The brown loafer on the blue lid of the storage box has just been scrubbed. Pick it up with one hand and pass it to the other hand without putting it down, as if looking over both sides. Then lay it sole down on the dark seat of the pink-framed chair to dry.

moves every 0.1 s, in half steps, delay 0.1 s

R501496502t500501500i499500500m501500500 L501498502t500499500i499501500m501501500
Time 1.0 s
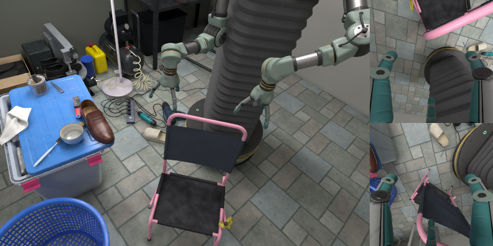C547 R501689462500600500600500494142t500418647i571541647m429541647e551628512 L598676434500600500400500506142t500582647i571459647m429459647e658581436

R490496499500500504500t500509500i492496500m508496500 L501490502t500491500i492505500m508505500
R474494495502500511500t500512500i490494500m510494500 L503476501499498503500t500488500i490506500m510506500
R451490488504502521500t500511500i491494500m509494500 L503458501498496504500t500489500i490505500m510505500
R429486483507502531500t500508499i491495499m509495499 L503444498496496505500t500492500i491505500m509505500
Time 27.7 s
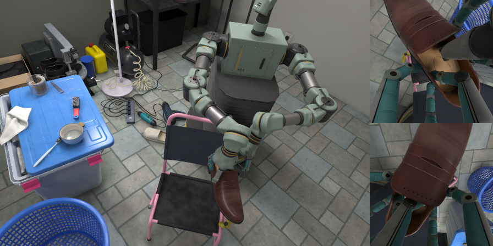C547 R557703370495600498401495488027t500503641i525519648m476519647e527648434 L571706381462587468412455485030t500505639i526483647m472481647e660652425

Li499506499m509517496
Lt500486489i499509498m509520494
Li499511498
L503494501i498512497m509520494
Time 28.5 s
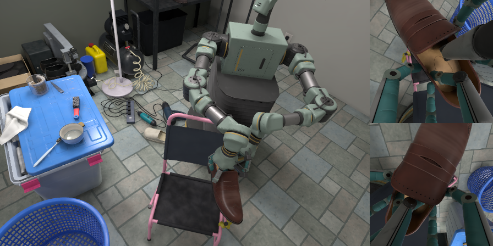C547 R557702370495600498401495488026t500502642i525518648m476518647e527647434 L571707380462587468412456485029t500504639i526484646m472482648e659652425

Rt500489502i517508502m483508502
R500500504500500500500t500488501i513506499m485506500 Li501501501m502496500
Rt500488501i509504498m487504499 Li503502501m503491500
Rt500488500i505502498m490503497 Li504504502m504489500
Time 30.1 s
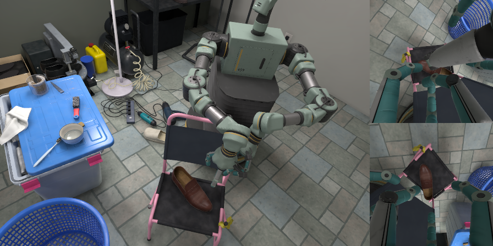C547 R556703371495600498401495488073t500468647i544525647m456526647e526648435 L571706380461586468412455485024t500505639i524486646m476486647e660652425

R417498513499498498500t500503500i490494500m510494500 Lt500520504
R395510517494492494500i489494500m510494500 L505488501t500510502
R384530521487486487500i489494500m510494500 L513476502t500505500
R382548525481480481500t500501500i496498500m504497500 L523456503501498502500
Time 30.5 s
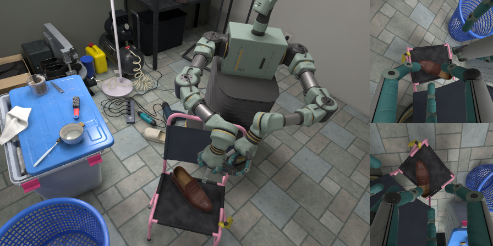C547 R542704372497600496401496485051t500472647i531518647m468519647e511650440 L572706380461586468412455485052t500534647i530483646m470483647e660651425

R389564525478476476500t500507497i492495497m508495497 L529440506504496500500
R398572525476472475500t500499500i496498500m503498500 L533426508509494499500
R404576523474472473500t500503499i494496498m505497499 L529420513518490499500
R411582523474470473500t500508497i487493495m512493496 L525418518525484499500
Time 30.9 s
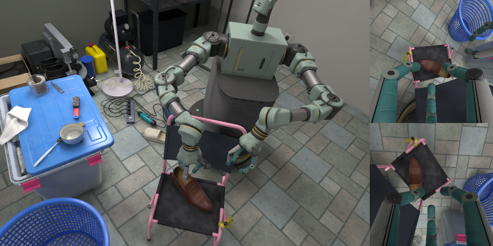C547 R526713376509599486404506474038t500476645i524514646m475514645e496659450 L575698381462587469412455482053t500534646i530483646m470483647e664646425

R420586525474470473500t500499500i499499500m501499500 L516422523531480497500
R436596529474470473500t500495502i504502502m498501502 L512428528534480498500
R452604534473472472500 L509432527534480498500
R475614536474472473500 L508438525529480498500
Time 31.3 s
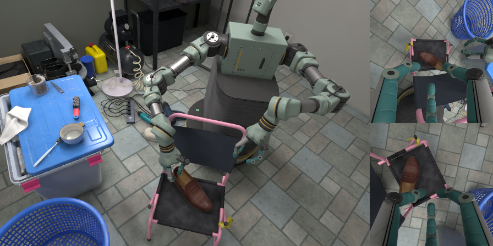C547 R512730380530592475413516454035t500475646i521512646m478513646e484675467 L579684385466592481415461465053t500534646i530483646m470483647e663635425

R498620539474472473500 L506448522525484499500
R520622541477474477500t500499500 L505464516518488499500
R538618543479478480500
R544608539482482483500 L503490505
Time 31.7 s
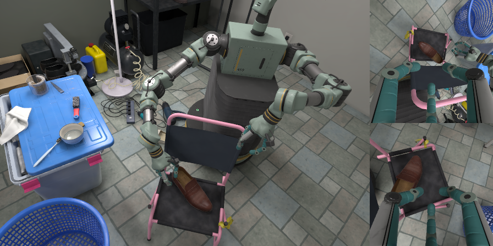C547 R512750386548582468424521439038t500473647i523513646m477513647e485689475 L580676388468594491418468452053t500534646i530483646m470483647e661630426

R546592533484484486500
R538574528488488488500
R532558522490490492500 L501498502
R522540517493494492500
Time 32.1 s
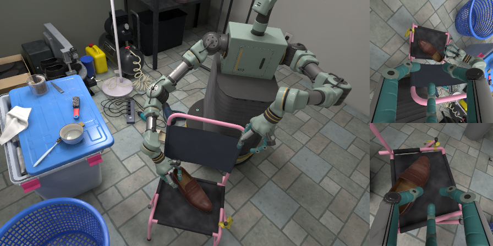C547 R519765391557575466431521431039t500472647i523514646m477513647e490699478 L580676389469595492418469451053t500534646i530483646m470483647e660630426

hold
R506506506499498498500
R503498501
hold
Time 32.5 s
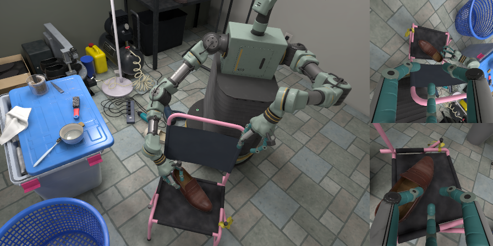C547 R522769393560573466433522429039t500472647i523514646m477513647e492701478 L580676388469595492418469452053t500534646i530483646m470483647e660630426

hold
hold
R501496502
hold
L502498503
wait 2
L503498501
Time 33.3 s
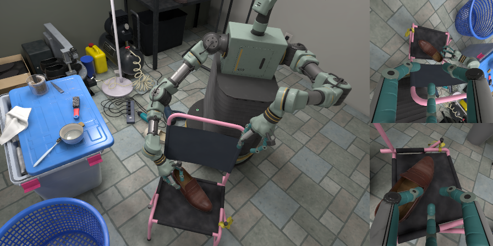C547 R522770393560573466433522429039t500472647i523514646m477513647e492701478 L580676389469595492418469452053t500534646i530483646m470483647e660630426

hold
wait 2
Re497488490
Re490478487
Re488470484
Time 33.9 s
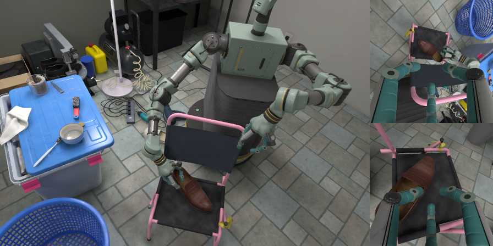C547 R522770393560573466433522429039t500472647i523514646m477513647e491701478 L580676388469595492418469452053t500534646i530483646m470483647e660630426

Re488470484
Re490472483
Re491472482
Re493474481
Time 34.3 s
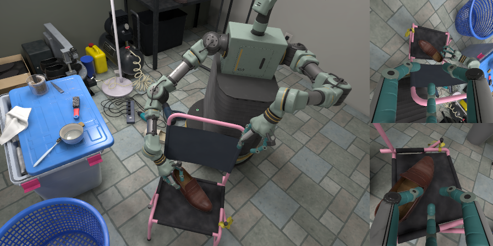C547 R522770393560573466433522429039t500472647i523514646m477513647e488694476 L580676388469595492418469452053t500534646i530483646m470483647e660630426

Re497476483
hold
hold
hold
